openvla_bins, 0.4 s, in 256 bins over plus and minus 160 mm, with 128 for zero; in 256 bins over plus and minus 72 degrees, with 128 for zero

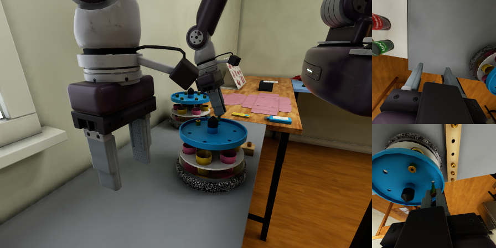R 108 -43 608, 32 92 22, 42 -35 84, 14. L -84 60 275, 1 93 38, 43 -34 83, 55. Base. Camera 370, -1 -93 -38

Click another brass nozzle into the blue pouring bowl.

128 144 134 128 128 128 1 128 128 128 128 128 128 149 128 128 128
